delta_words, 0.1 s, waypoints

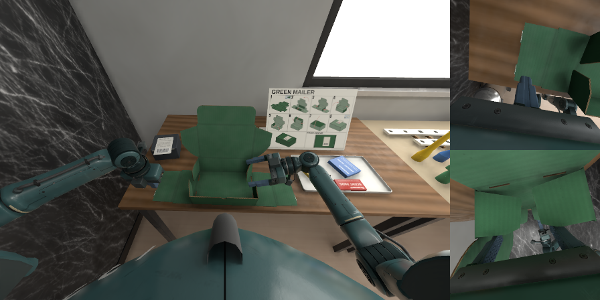R 101 478 355, -94 34 4, -2 5 -100, 94. L -261 485 303, -1 99 16, 100 2 -5, 0. Base. Head 0 45. Camera 564, 0 71 71, 100 0 0

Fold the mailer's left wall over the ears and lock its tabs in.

R right 1 down 20 near 3 tipnear 2 tipright 2 open 1 L left 40 down 45 near 5 tipaway 1 tipleft 1 open 1 B500500500 E501500
